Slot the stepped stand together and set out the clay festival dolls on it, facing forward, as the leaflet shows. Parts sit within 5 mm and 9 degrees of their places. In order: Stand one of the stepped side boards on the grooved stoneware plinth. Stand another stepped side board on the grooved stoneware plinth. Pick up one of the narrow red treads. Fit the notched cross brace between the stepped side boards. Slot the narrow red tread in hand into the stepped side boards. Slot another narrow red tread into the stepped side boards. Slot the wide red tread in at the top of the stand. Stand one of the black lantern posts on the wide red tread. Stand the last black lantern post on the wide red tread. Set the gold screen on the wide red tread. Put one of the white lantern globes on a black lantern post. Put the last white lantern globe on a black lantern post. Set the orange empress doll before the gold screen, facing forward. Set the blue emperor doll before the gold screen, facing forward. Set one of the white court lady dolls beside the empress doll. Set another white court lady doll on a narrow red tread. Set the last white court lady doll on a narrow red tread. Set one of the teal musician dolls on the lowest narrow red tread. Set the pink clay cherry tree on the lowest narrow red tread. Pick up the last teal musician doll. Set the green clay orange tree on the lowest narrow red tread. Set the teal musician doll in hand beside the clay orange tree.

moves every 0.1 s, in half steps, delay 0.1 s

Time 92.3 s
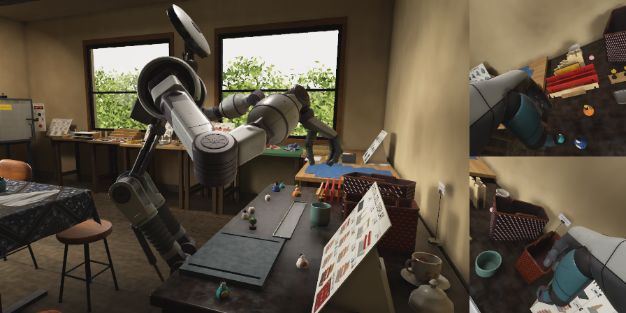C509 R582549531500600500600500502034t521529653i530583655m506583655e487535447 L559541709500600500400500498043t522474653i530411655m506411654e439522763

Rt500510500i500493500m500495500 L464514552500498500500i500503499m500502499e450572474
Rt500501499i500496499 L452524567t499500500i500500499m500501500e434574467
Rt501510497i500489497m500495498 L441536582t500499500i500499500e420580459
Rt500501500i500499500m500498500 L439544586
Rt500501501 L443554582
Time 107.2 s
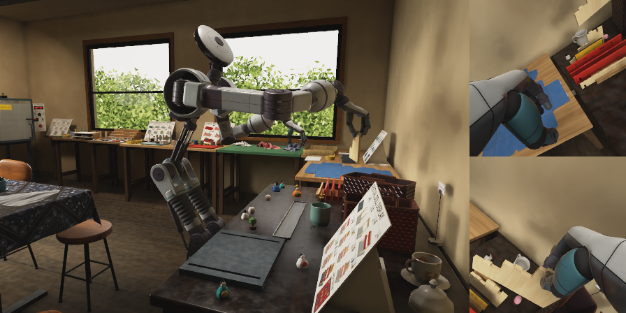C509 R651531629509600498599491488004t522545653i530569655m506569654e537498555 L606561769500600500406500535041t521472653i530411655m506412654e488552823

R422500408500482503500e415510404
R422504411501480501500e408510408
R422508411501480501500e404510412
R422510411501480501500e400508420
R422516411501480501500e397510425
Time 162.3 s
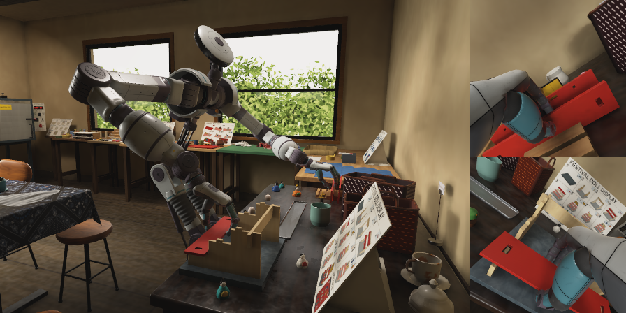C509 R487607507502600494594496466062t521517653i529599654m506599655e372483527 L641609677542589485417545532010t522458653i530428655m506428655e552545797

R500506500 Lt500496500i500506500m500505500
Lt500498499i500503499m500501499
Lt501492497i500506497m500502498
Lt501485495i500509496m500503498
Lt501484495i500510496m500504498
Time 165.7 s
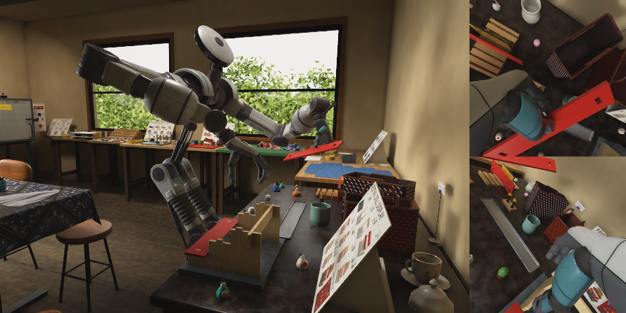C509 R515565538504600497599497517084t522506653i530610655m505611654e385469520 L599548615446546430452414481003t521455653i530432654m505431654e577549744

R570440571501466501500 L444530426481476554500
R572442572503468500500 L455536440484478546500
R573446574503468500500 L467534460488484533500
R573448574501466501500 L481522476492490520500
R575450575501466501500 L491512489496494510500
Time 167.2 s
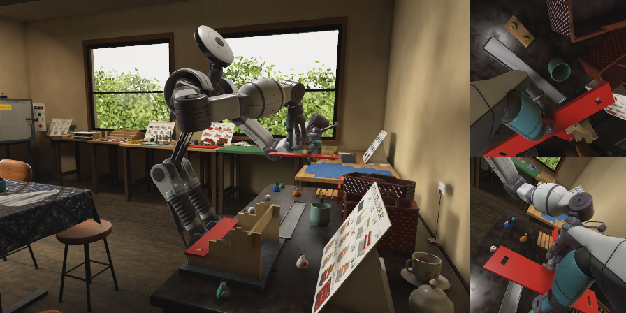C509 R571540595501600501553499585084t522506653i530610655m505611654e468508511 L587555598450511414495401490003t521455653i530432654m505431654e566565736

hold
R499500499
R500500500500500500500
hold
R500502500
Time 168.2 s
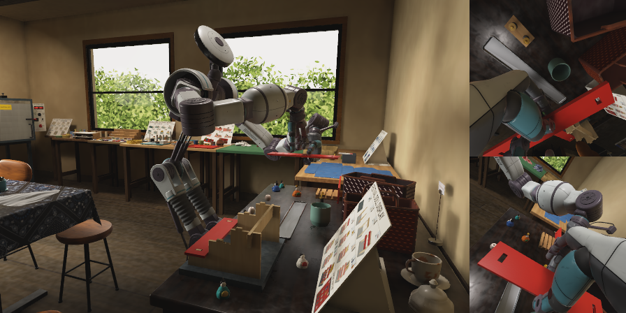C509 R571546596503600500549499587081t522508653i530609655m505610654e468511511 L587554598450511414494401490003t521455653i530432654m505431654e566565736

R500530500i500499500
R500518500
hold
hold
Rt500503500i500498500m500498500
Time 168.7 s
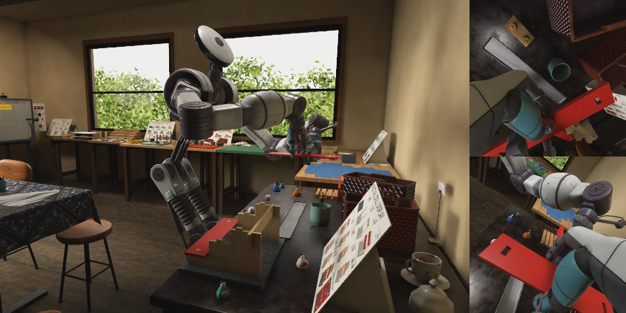C509 R572552596503600499549499587078t522509653i530607655m506608654e467513511 L587554598450511414494401490003t521455653i530432654m505431654e566565736

Rt500507500i500495500m500495500
Rt500510500i500492500m500492500
Rt500511500i500490500m500490500
Rt500499500i500495500m500490500
Rt500501500i500499500m500501500
Rt500509500i500496500m500500499
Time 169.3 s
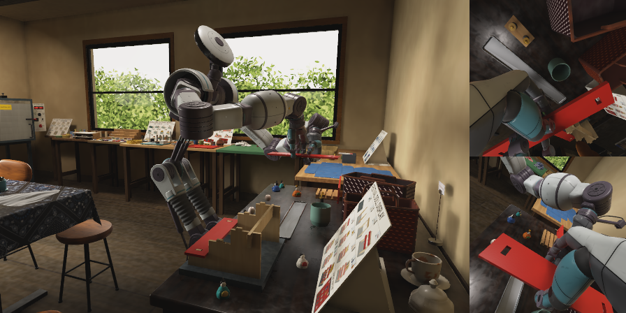C509 R572552596503600499549499587064t521514653i530599655m506599655e467513511 L587554598450511414494401490003t521455653i530432654m505431654e566565736

Rt501517499i500493499m500499499
Rt501518498i500490499m500496499
Rt501517498i500488499m500494500
Rm500493499
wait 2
Lt501492498i500504499m500502500
Lt500499500i500501500m500501500
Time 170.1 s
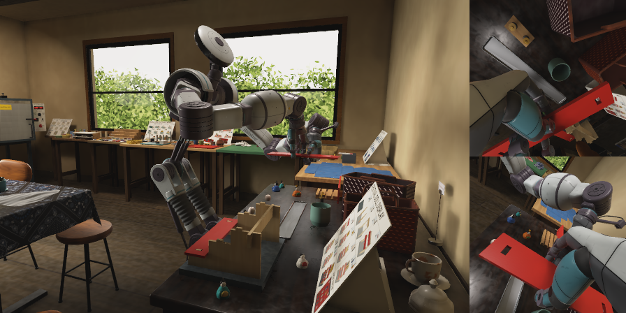C509 R572552596503600499549499587062t522517653i530599655m505600654e467512511 L587554598450511414494401490005t521457653i530432655m505431654e566565736

Lt500501500i500499500m500499500
hold
Lt500501499i500499499m500499499
Li500499500m500499500
Lt500505500i500494500m500494500
Lt500506500i500490500m500492500
Li500492500
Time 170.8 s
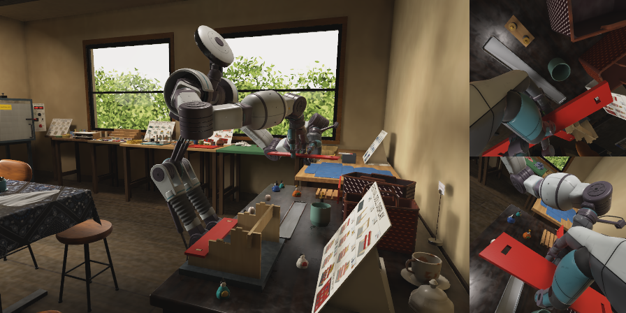C509 R572552596503600499549499587062t522517653i530599655m505600654e467513511 L587554598450511414495401490016t521461653i530425654m505425654e566565736

Lt500502500
L503500506t500501501i500498501m500498501
L510498515
L520496534
L532494553
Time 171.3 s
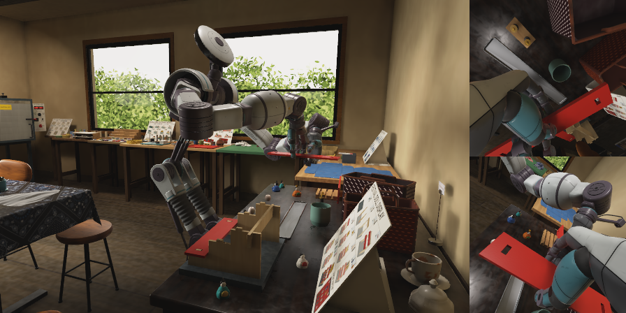C509 R572552596503600499549499587062t522517653i530599655m505600654e467513511 L589554601450511414495401490023t521464653i530420655m505421655e566565738

L535492556
L528494543
L516496524
L507498510
L501500501
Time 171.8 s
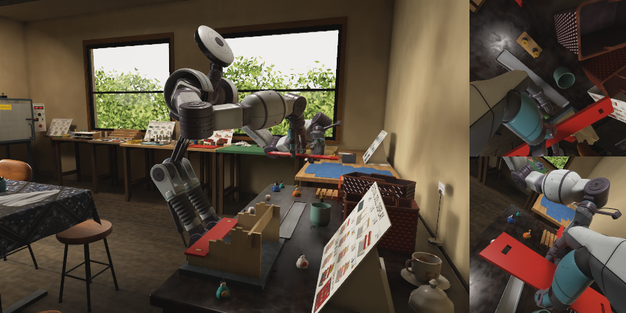C509 R572552596503600499549499587062t522517653i530599655m505600654e467513511 L594553611450511414495401490023t521464653i530420655m505420655e566563745

hold
hold
R487494496500504500500 L506492506503504494500t500498500i500502500m500501500
R469486489500510500500 L516484515505508486500t501494499i500505499m501502499
R442478477500520500500 L529470531508514472500t500497500i500503500m500502500
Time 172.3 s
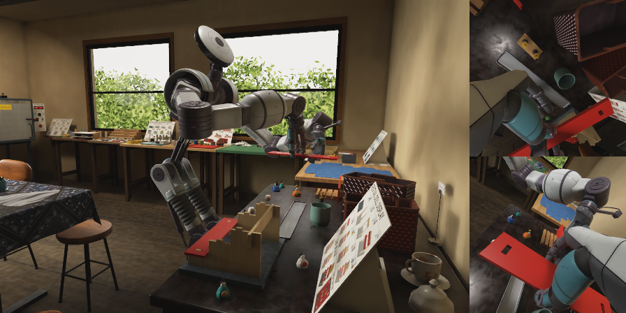C509 R569551595503600499552499585062t522517653i530599655m505600654e463511510 L596551612448515416490401489020t521462653i530422655m506421655e568561745

R420474467500526500500e396454478 L540468545513518460500t500496499i500503499m500502499
R409476453500532500500 L555472559516524449500t500501500i500499500m500501500
R404486444501534501500 L563488567519528443500i500499500e537426542
R407500435501534501500 L568506571520528442500i500499500
R410508429501532501500 L566516570520526442500
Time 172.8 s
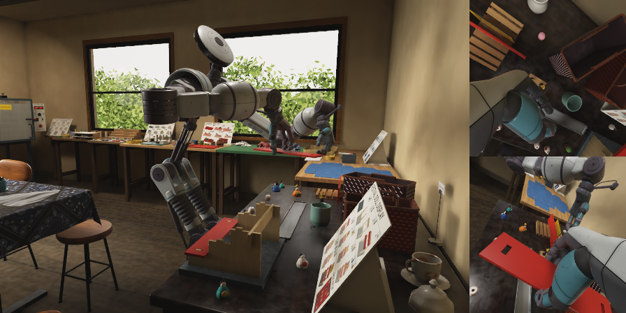C509 R544547580503600498576499565062t522517653i530599655m505600654e430497506 L612549630447554435441421482017t521461653i530423654m506423654e578544754

R415516426501532501500 L562530568520526442500
R418520424501534501500 L560532567519528440500
R422526422501534501500 L559540566519528440500
R425530419500534500500 L555546564519526440500
R429534418500534500500e403430545 L553552563519526440500
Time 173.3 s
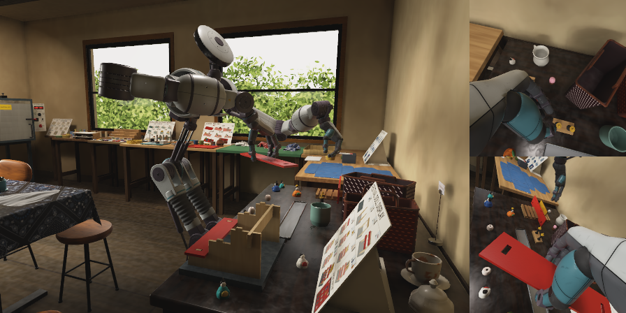C509 R526552562502600499591499542062t522517653i530599655m505600654e396477514 L626559647468584456409460490017t521461653i530423654m506423654e576537769

R432538415500534500500e419440547 L550556560519528440500
R438540412500534500500e433448544 L549560559519528440500e469492570
R441544412499534501500e447454538 L546566559519526440500
R445546413499534501500e459464530 L546566559519526440500
R448550413500534500500e468474525 L542574554517526442500
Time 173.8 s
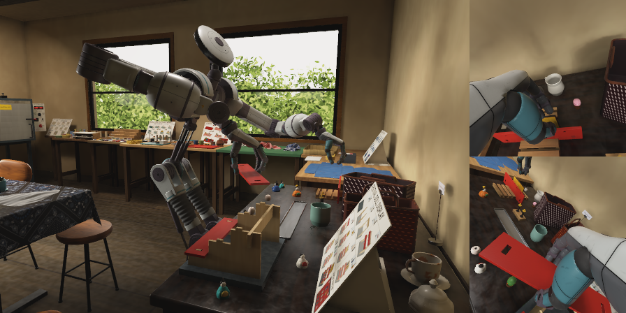C509 R509563539502600499599499513062t522517653i530599655m505600654e380464524 L641574664509597478401511511017t521461653i530423654m506423654e568535786

R453552410500532500500e478484517 L535572548516526446500
R457556409500532500500e487498510 L526570539513524452500
R466560409499534501500 L519552527509518464500
R474560408497534500500 L510536515504510479500
R487562410497532500500 L504518507501504490500
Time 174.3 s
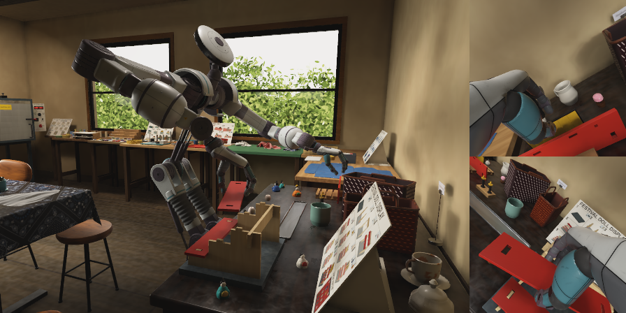C509 R499580513502600499598498480062t522517653i530599655m505600654e377464526 L649589674540590485416543532017t521461653i530423654m506423654e558538795

R497560417500530500500
R503548439500524500500
R506530462497516500500
R505512483
hold
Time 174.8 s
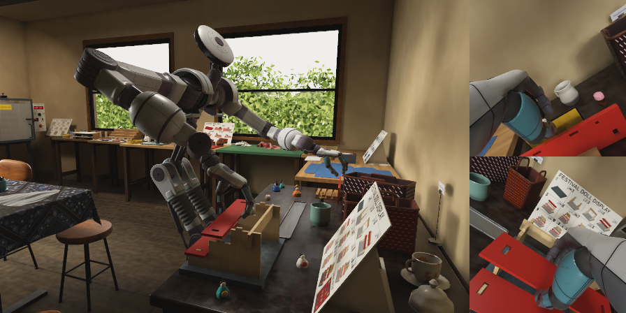C509 R500589501502600499594498465062t522517653i530599655m505600654e380471523 L649589674541590485416544532017t521461653i530423654m506423654e558539795

hold
hold
R506504500 L500516500
R510508498497500500500 L500532500500500497500
R513512498496500501500 L500542500
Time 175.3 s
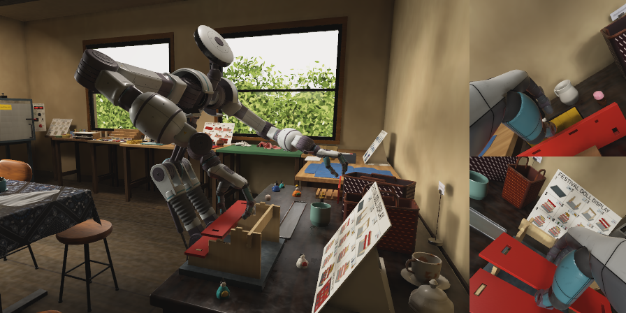C509 R501590501502600498594498465062t522517653i530599655m505600654e381472522 L649593674542590485416544532017t521461653i530423654m506423654e557541795

R513510498496500501500 L500542500
R510514498 L501542501
R508516497t501517498m501495500 L500538500
R506516497 L500532500
R501512499 L499526499t500499500m500501500e499506496
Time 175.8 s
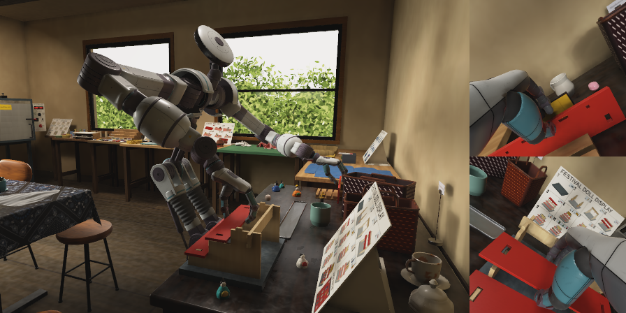C509 R503594500501600496594498465062t522517653i530599655m506600655e384475520 L649603674542590485416545532017t521461653i530423654m506423654e555546793

R500510500 L500516500t500496500i500504500m500505500e501500499
R499510501
R500510500 Lt500496500i500504500m500505500
R500506500 L500498500t500496500i500504500m500505500
R500504500 Lt500496500i500504500m500501500
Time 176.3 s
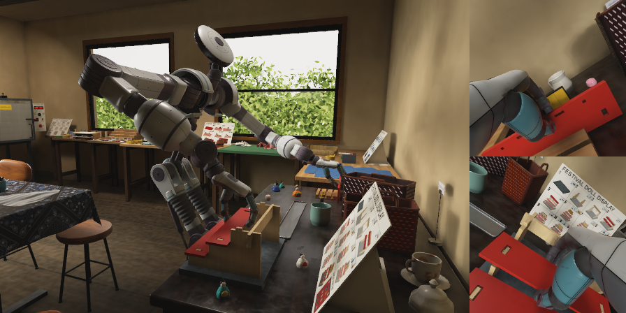C509 R503596500501600496594498465062t522517653i530599655m506600655e385476520 L649604674542589485416545532008t521457653i530428655m506429655e555546793

Lt500501500i500504500m500499500
Lt500496499i500501499m500502499
Lt501490497i500505498m500505498
Lt502483495i500508497m500507498
Lt502483495i499509497m500506498
Li499509497
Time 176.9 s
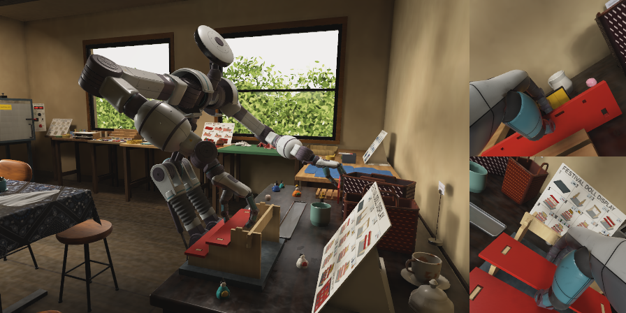C509 R503596500501600496594498465062t522517653i530599655m506600655e385476520 L649604674542590485416544532005t521455653i529430654m506430655e555546793

Lm501507497
hold
Lt502484494
Rt501513499i499491499m500495499 L500498500
Rt500504500i500497500m500498500 L500488500
Rt500499500i500501500m500501500 L500474500
L501462501
Ri500501500m500501500 L500454500
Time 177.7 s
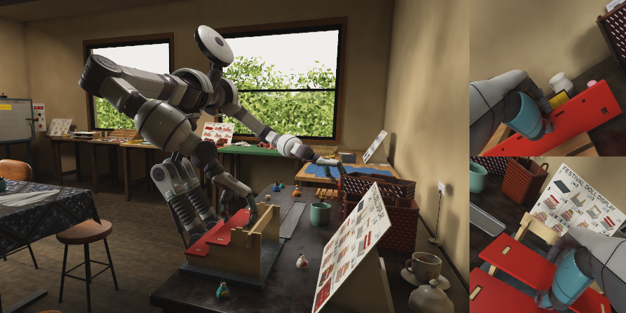C509 R503596500501600496594498465065t522515653i530601655m506601655e385476520 L649600674542590485416545532005t522455653i529430654m506430655e556544794

Rt500499500i500501500m500501500 L500430500
Rt500497500i500503500m500503500 L499408499e517456517
Rt500493500i500507500m500507500 L499390499500500503500e523448514
Rt500493500i500506500m500505500 L494390492499498507500e526452505
Rt500496500i500503500 L481396473492488526500e536464482
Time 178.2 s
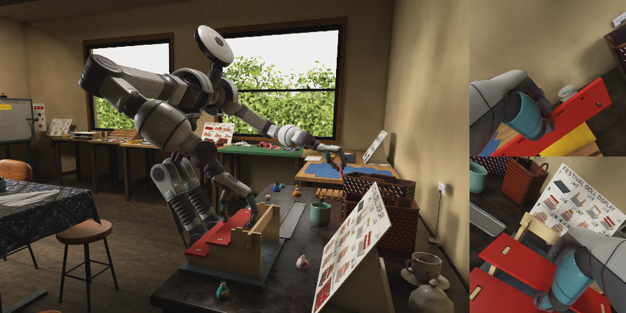C509 R503596501501600496594498465078t522509653i530607655m506607655e385476520 L648574673539591484414542530003t522454653i529430654m506432654e560534796

R500498500 L467408454485480544500e547474457
R500486500e489500506 L455424437483474555500e556488434
R501468501500498500500t500498500i500502500m500502500 L448436430483474558500t500485495i500510496m500504498e557496421
R503444506500496500500t500495500i500505500m500505500 L444446426483472561500e554504413
R507424515500492500500t500492500i500508500m500509500 L442450425481472563500e548508410
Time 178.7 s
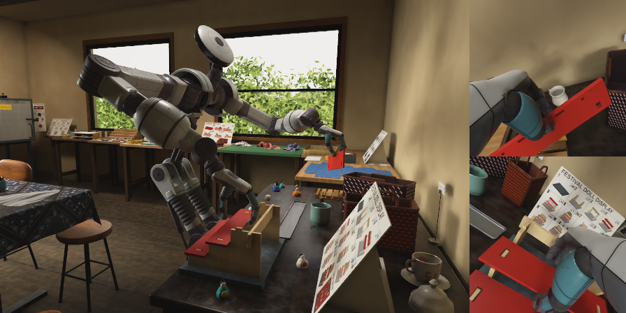C509 R503590501501600496594498467082t522507653i530609655m506609655e382475521 L636558658502596473400504506003t522454653i530431654m506431654e573532781

R525420538501484499500t500490500i500510500m500510500 L439456422481472563500e541512409
R539426557501474499500t500492500i500508500m500508500 L438464423483472561500e532518409
R552432567503468500500 L438470420483472561500i500508497e524524412
R553436571501466501500 L436478419483472561500e516530415
R556438574501466501500 L436484419481472560500e507536421
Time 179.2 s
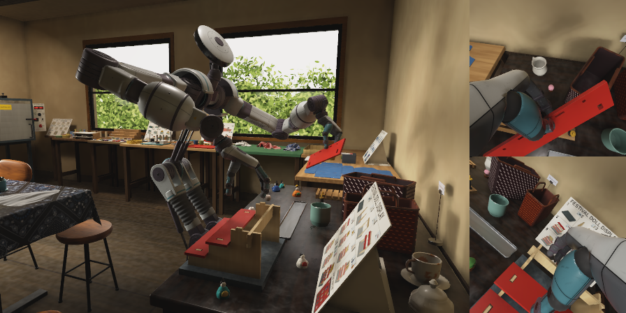C509 R513571515502600497599498488104t522496653i530620655m506620655e382470522 L619548636463579452414451486003t521454653i530431654m506431654e580537759

R558440575503466500500 L434488419480472561500e497544425
R556442577503466500500 L431498419480472561500e486554431
R558444578501466499500 L428506419480472561500e476562435
R559446577501466499500 L429514421481472560500
R561450578503466500500 L432526423481472560500
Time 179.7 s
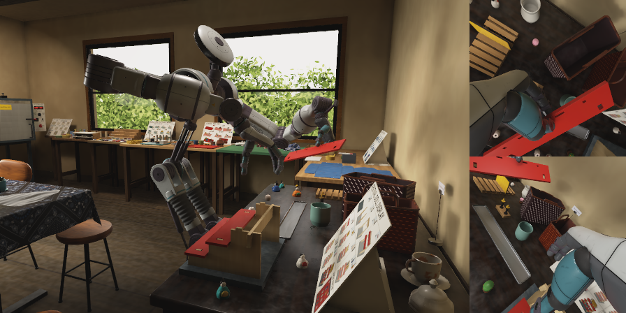C509 R529554537503600498598498522104t522496653i530620655m506620655e391476516 L598547612445538426461410482003t521454653i530431654m506431654e576551742

R561450578501466501500 L438536432483474555500
R559454580501466501500 L447544443484478548500
R561456581503466500500 L464536462488484536500
R562458582503466500500 L477526478492490523500
R562460582501468501500 L491510492
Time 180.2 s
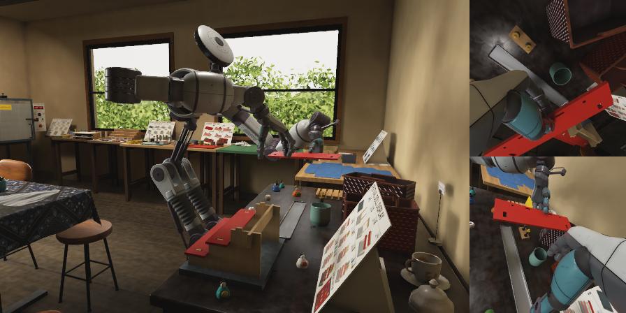C509 R543544557503600500588498548104t522496653i530620655m506620655e412487509 L588554600449512415493401489003t521454653i530431654m506431654e564567735

R562466585501468501500 L497504497
R564470587500466500500e619534484
R565474585500466500500e626532491
R566480587500466500500e630534498
R565492588501468501500e630536506
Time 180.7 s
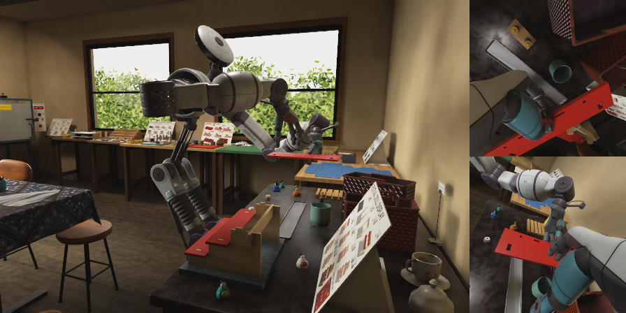C509 R559536579502600500569499572104t522496653i530620655m506620655e444497506 L588554600449512415494401490003t521454653i530431654m506431654e564568734

R562508582501468501500e623534514
R555520573501470501500
R539524555501478499500
R523518534501486499500
R509508514
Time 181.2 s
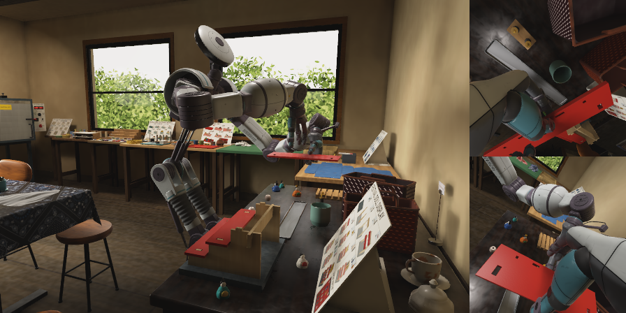C509 R572540596500600502551498586104t522496653i530620655m506620655e468505510 L588554600449512415494401490003t521454653i530431654m506431654e564568734

hold
hold
hold
R499510499503500497500
R497520497503498494500t500501500m500499500
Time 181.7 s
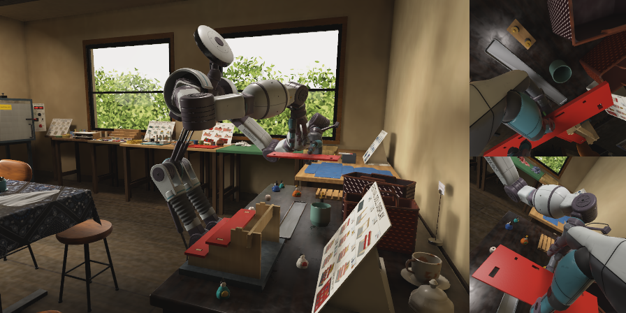C509 R572541596501600502551497586104t522496653i530620655m506620655e468505510 L588554600449512415494401490003t521454653i530431654m506431654e564568734

R494530494506498491500i500499500m500501500
R496536493508498491500t500504500i500498500m500499499
R499538496506498494500t500501500i500500499
R500536500t500501500i500498500m500497500 L500500500t502485495m500506497
R503528503t500506500i500497500
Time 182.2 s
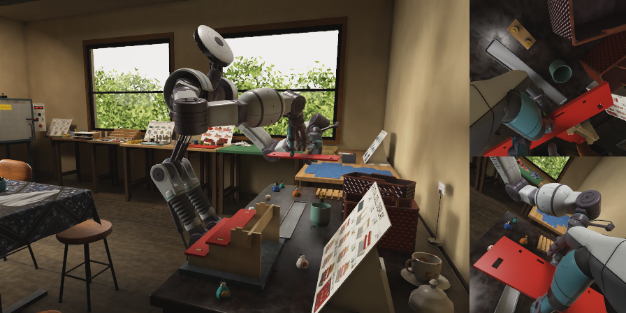C509 R571550595507600506549491587099t522499653i530618655m506618654e463510510 L588554600449512415494401490003t521454653i530431654m506431654e564568734

R503524503t499500500i500498500
R501512501
Rt500497500
R499500499t500499500
Rt500503500i500496500m500497500
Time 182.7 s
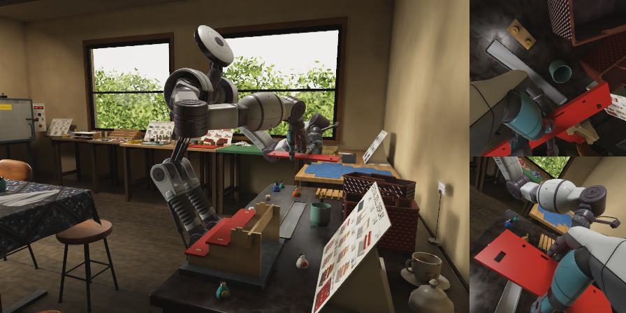C509 R572553596507600506549491587098t521499653i530617655m506617655e463511510 L588554600449512415494401490003t521454653i530431654m505431654e564568734

Rt500507500i500493500m500493500
Rt500510500i500490500m500491500
Rt500511500i500495500m500489500
Rt500498500i500501500m500500499
Rt500504500i500496500m500499499
Rt500511500i500491500m500497499
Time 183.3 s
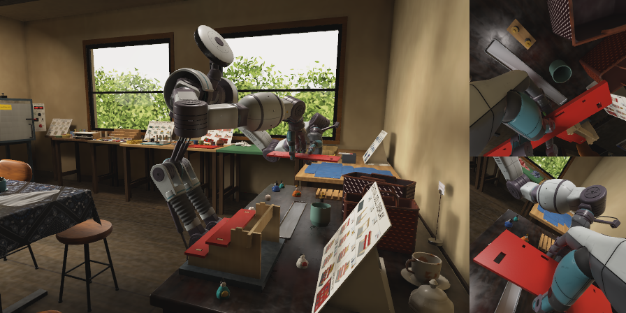C509 R571553596507600506549491587082t521507653i530609654m506610654e463511510 L588554600449512415494401490003t522455653i530431654m505431654e564568734

Rt501517500i500488500m500494500
hold
Rt501517500i500487500m500493500
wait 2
Lt501492498i500504499m500503499
Lt500499500i500501500m500501500
Lt500501500i500499500m500499500
hold
Lt500500499i500499499m500499499
Lt500501500i500499500m500499500
Lt500505500i500495500m500494500
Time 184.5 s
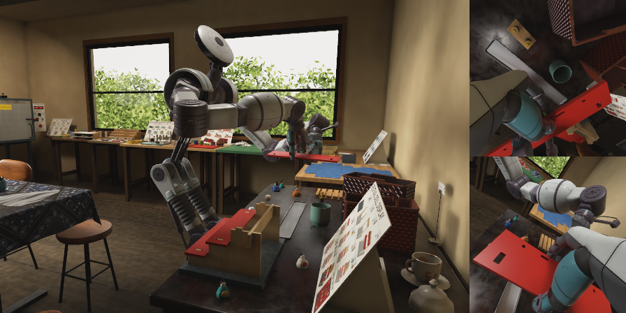C509 R571553596507600506549491587082t522506653i530608654m506609655e463511510 L588554600449512415494401490008t521457653i530429654m505429654e564568734

Lt500507500i500491500m500491500
Lt500505500i500492500m500493500
Li500496501
L503500506t500502500i500498501m501498500
L510498515
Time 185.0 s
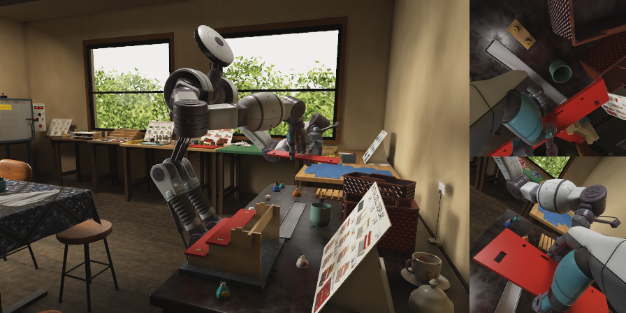C509 R571553596507600506549491587082t522506653i530608654m506609655e463511510 L588554600449512415494401490022t521463653i530420654m505421654e564568735

L520496534
L532494553
L533494557
L526494545
L515496525
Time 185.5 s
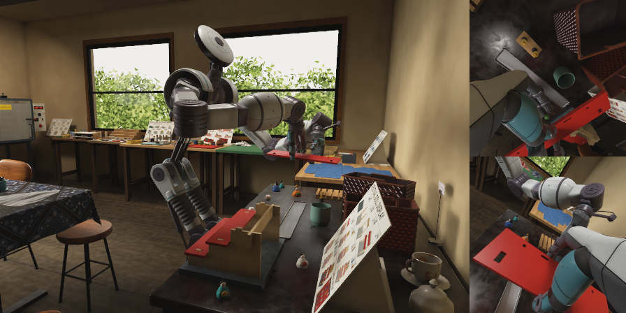C509 R572553596507600506549491587082t522506653i530608654m506609655e463511510 L595553612449512415494401490024t521464653i530420655m506420654e564566743

hold
L503500500
hold
hold
R496490490500504500500e484488493 L507492507501502496500
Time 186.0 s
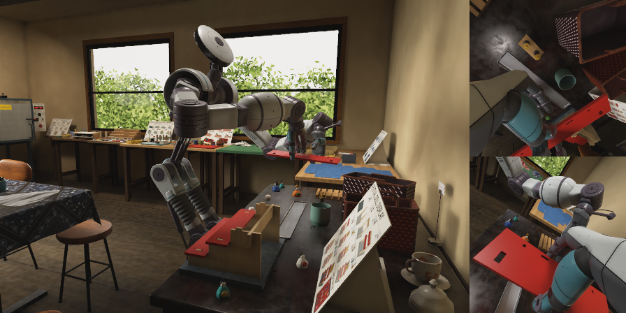C509 R571553596507600506549491587082t522506653i530608654m506609655e463511510 L596553613449512415494401490024t521464653i530420655m506420654e564565744

R487482476500510500500e470478491 L516484515503508489500
R475470451500520500500e442466485 L533472529507516479500
R464468431500530500500 L549468542511522469500
R455472412499536501500 L567470554515528459500
R450484405499536501500 L575486564515532453500
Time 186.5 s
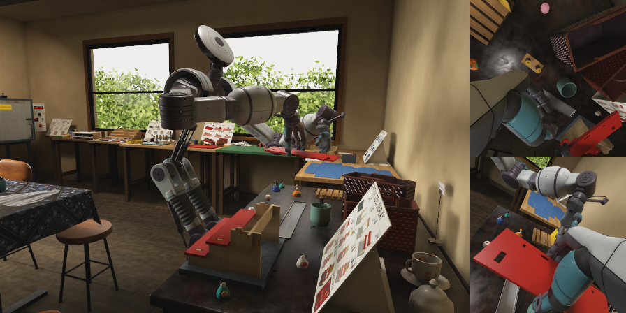C509 R565546582507600504565492575082t522506653i530608654m506609655e446503507 L606547622441530425471405485024t521464653i530420655m506419654e573554746

R449496400499536501500 L579500568516534452500
R450504399499538501500 L580512569516534452500
R452510400500538503500 L577520567516532452500
R450516402500536503500 L573530565516532452500
R450522402497536503500 L572536564516532452500
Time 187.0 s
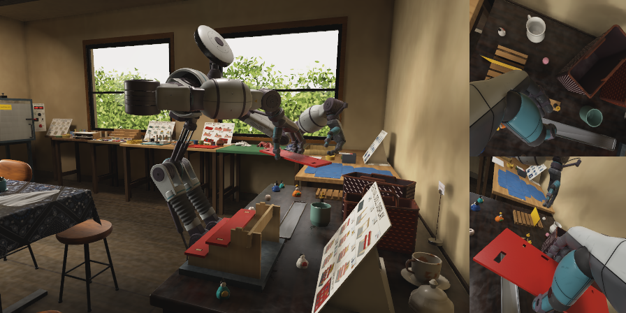C509 R552548555506600502587493549082t522506653i530608654m506609655e419492508 L626552641442565450431429488024t521464653i530420655m506419654e580540755

R450524402497538503500 L570538563516532452500
R452528403499538501500 L569544561516532452500e497474550
R452532403500538503500 L566548561516534452500
R453536405500536503500 L562552560515534450500
R455538406499536501500e452472518 L559558557515532450500
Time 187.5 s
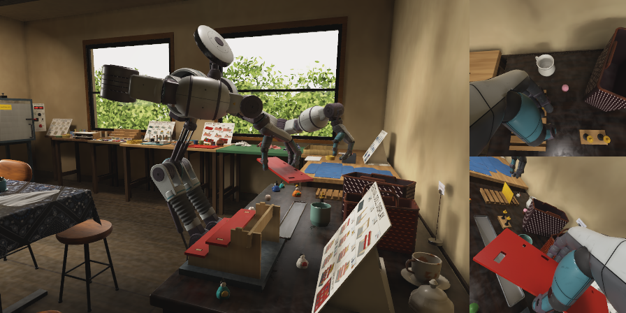C509 R539556529504600501598496518082t522506653i530608654m506609655e401481512 L644565659464591477407465506024t521464653i530420655m506419654e578534767

R453542407499538501500e458478518 L557564556513532452500
R453544407499538501500e469482515 L555568553513532452500
R455550409500538503500e479486510 L546566547512530456500
R458550412500536503500 L536560538511526460500
R461558420500536503500 L523550525508518472500
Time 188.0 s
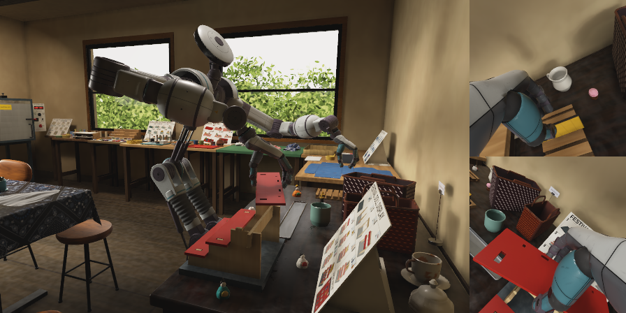C509 R528568505503600500599497484082t522506653i530608654m506609655e393477515 L659581673499600496405500530024t521464653i530420655m506419654e571536779

R465558430499532501500 L514534514504512482500
R475546448499524501500 L506514506
R484530468499516501500
R494514486
Rt500518499i499488500
